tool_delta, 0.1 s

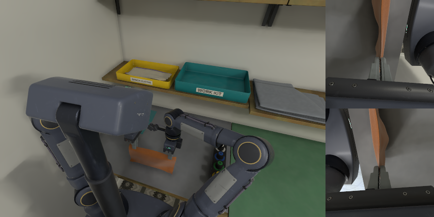R 44 687 497, -4 99 -12, 32 13 94, 2. L -135 686 557, -4 99 -11, -32 -12 -94, 2. Base. Camera 819, 1 62 78, 100 -1 0

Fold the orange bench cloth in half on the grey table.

R500517510505500500499 L500483510494500500499
